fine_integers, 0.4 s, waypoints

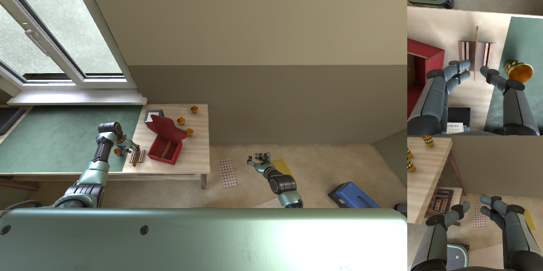R 430 -276 150, 76 11 -64, 15 -99 0, 18, tips 0 -18 146, 12 17 146, -12 17 146. L 492 438 91, 0 1 -100, -1 100 1, 17, tips 0 18 145, 12 -17 147, -12 -17 147. Base. Head 0 57. Camera 133 5 847, 53 0 -85, 0 -100 0
43012,-27578,15004,-27858,-2103,-12990,1792,0,-1798,14554,1151,1704,14635,-1151,1704,14635,49198,43808,9109,200,-31414,-86,1739,0,1775,14521,1151,-1676,14674,-1151,-1672,14669,0,0,0,8,10014

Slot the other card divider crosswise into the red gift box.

43003,-27594,15003,-27864,-2107,-12993,1850,0,-1848,14485,1151,1741,14647,-1151,1741,14647,49291,43957,4456,65,-31405,-73,1721,0,1785,14519,1151,-1659,14669,-1152,-1656,14664,-2,-3,0,4,10015
